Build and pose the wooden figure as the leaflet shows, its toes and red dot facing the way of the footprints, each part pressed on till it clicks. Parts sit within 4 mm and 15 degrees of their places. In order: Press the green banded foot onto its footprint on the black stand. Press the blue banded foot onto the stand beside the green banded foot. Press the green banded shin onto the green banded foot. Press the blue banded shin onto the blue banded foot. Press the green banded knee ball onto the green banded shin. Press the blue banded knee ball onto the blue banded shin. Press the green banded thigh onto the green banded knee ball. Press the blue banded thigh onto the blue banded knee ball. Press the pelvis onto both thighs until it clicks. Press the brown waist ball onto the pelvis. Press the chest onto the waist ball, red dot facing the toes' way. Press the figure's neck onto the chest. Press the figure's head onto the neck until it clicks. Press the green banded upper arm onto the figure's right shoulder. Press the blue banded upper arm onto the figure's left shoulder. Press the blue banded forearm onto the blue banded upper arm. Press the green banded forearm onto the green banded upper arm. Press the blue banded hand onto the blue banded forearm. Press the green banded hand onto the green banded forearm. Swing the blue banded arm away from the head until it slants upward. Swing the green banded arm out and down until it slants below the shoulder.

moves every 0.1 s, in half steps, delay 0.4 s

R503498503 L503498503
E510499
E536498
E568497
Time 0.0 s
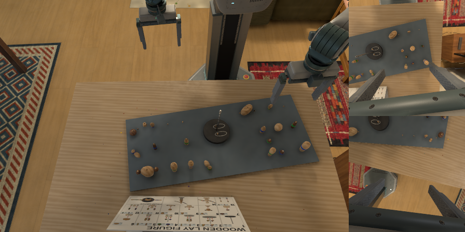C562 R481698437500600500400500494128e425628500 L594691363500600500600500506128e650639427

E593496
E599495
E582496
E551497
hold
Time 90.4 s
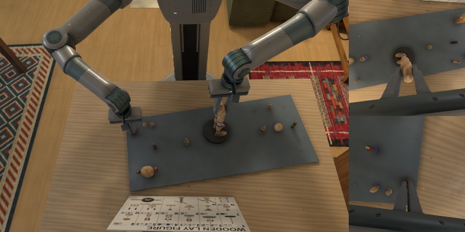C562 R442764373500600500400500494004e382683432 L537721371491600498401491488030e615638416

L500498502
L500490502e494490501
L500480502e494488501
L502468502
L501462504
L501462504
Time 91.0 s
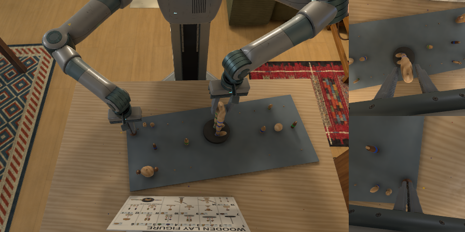C562 R442764373500600500400500494004e382683432 L537722371491600498401491488049e615638416

L501468504
L502478502
L502488502
hold
L500498502500500500460
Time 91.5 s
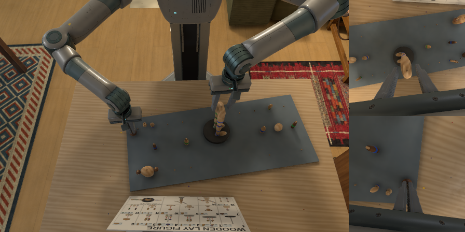C562 R442764373500600500400500494004e382683432 L537716372491600498401491488049e615635418

L500498502500500500460
L500498502500500500466
hold
L502500502
L500510502
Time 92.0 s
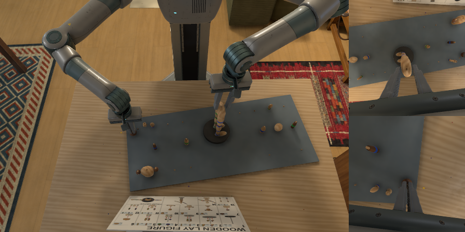C562 R442764373500600500400500494004e382683432 L537714372491600498401491488019e615634418

L500518502
L500524502
L500528502
hold
L502526502
L502512502
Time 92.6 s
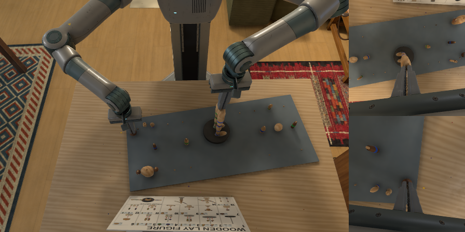C562 R442764373500600500400500494004e382683432 L537714372491600498401491488005e614634418

L502500502
L502498502
hold
hold
hold
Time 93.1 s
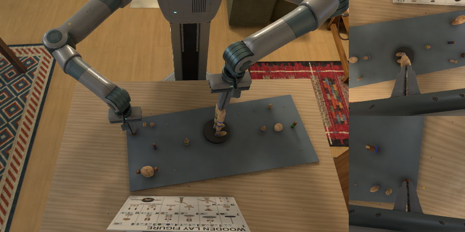C562 R442764374500600500400500494004e383683432 L537714372492600498401491488005e614634418

hold
L502496502
L502494502
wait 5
L502490502
hold
hold
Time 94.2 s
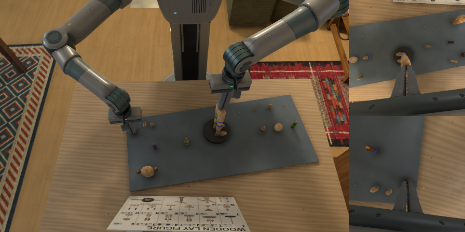C562 R442764373500600501400500494004e382683432 L537714372492600498401491488005e615634418

hold
L501498504500500500500
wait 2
L502498502
hold
L502498502500500500540
L502498502500500500540
L502498502500500500523
hold
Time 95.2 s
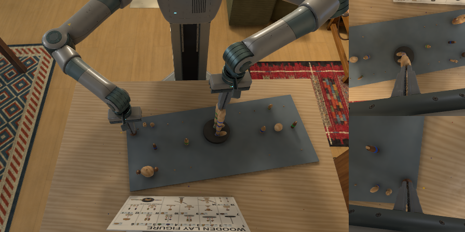C562 R442764373500600500400500494004e382683432 L537714372492600498401492488005e614634418

R500498502 L500496502
R500490502 L502484502500500502500
R502480502 L506472503
R508470501 L520466505
R516464502 L537470507
R536460501500502500500 L564482506
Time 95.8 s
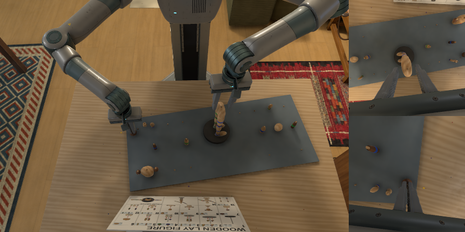C562 R442764373500600500400500494004e382683432 L537714372492600498401492488049e614634418

R559456500500504500500 L584496505
R583448499500512500500 L601516501
R601438499500518500500 L609534500500500498500
R609430500500522500500 L609552498501502496500e561534526
R611428500500522500500 L607562500501504494500
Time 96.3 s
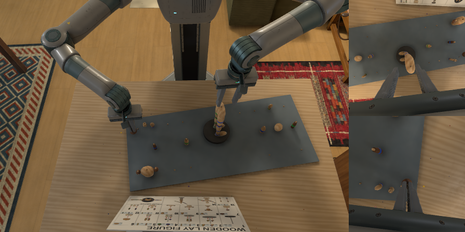C562 R444759373500600500400500494004e383681431 L542709372491600498401491488049e619633421

R609426500500520500500 L601570499501506492500
R607424502500520500500 L599574501501506490500
R607422502500518500500e582454460 L597576501
R605422502500518498500 L598576503501504492500
R605420502500518498500 L598576503501504492500
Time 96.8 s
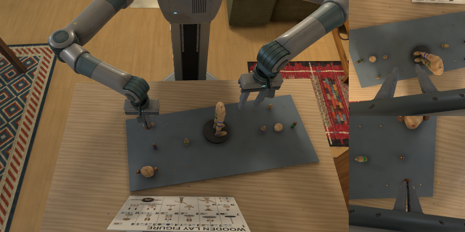C562 R464747372500600500400500506004e395675422 L564716371492600499401492489049e634639428

R606422504500518498500 L596576504501504492500
R604422504500518500500 L590578504e534542521
R607424502500518500500 L584578505e533542523
R607424502500520500500 L574578506e528542518
R609428502498520498500 L556572505e521536513
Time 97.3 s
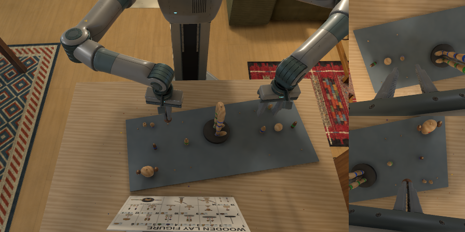C562 R487731372500600501402500520004e413666414 L585733371498600500400498493049e644648432

R609432502498516498500 L536560505
R609438502498512498500 L518544504
R609446502500508500500 L506526503
R601458501
R583474501
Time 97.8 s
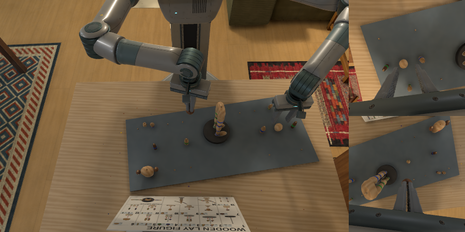C562 R510715372500600501406500534004e434656409 L603750372500600501400500494049e651657437

R560490502 L497498504
R536502503
R516508502
R506508503
hold
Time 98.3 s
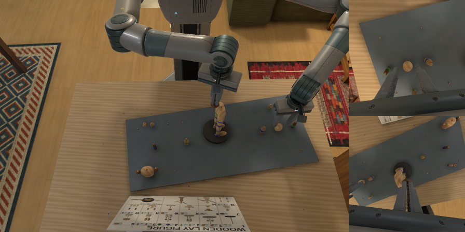C562 R533705372500600501408499539004e457650408 L605756372500600500400500494049e652659437

hold
hold
hold
hold
hold
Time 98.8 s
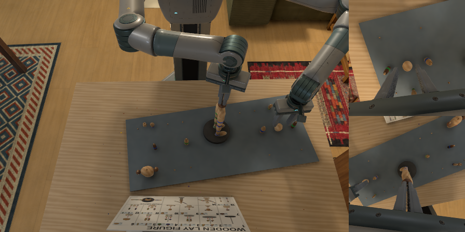C562 R538706372500600501408500539004e461650409 L605756372500600500400500494049e652659437

R496498501
R494498503 L494500501
R492498503
hold
hold
L497498504
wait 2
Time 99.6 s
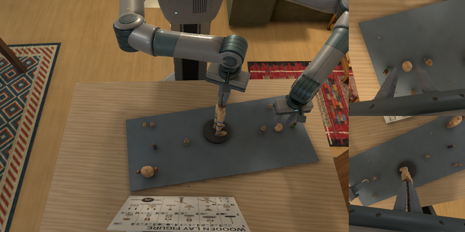C562 R537706372500600501408500539004e461650409 L605756372500600500400500494049e652660437

R499500504
R499504504
R499508504
R497512504
R497514504
R497514504
R497516504
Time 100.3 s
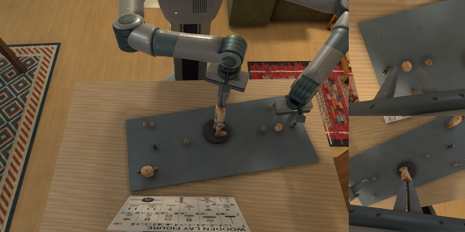C562 R537706372500600501408500539004e461650408 L605756372500600500400500494049e652660437

R497516504
R497520504
R497524504
R498526502
R497522504
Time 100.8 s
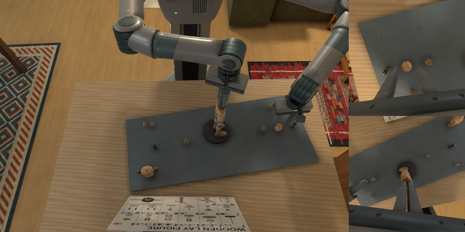C562 R537709372500600501408500539004e460652408 L605756372500600500400500494049e652660437

R497508504
R497494504
R497492504
hold
hold
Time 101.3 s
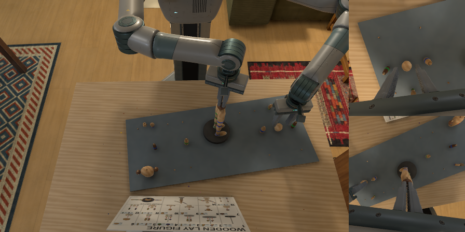C562 R537710372500600500408500539005e460653408 L605756372500600500400500494049e651660437

hold
hold
hold
R497498504
hold
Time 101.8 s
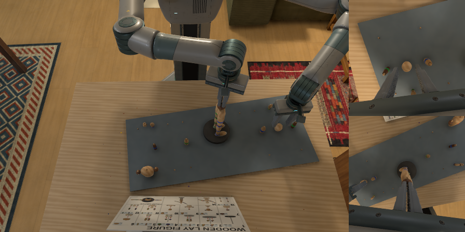C562 R537710372500600501408500539004e460652408 L605756372500600500400500494049e652660437

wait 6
R497498504500500500521
hold
hold
hold
R498496502
R496484501
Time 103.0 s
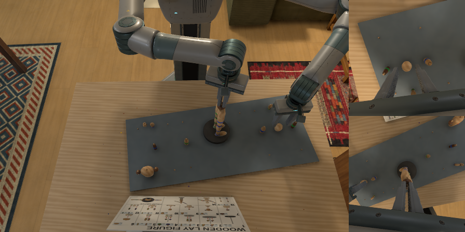C562 R537710372500600501408500539022e460652408 L605756372500600500400500494049e652660437

R492474497
R483470488500502500500
R469476476500506500500
R449488459500516500500
R429502444500526500500
R410516436500532500500
